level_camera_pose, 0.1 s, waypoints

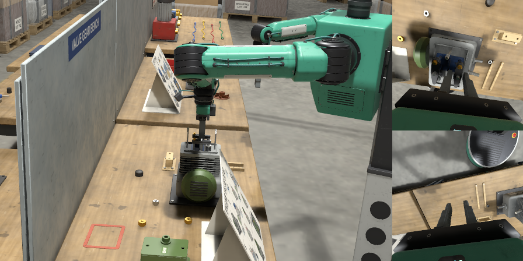R 290 609 2323, 0 100 -1, -5 -1 -100, 28. L 63 719 1972, 2 100 -1, 2 1 100, 27. Base. Camera 933, 2 34 94, 100 -6 0
R573652831500600499495499400028 L516680743502600499502501600027 B500500500

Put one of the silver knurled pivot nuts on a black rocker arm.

R572652831500600499496499400028 L516672743502600499502501600027
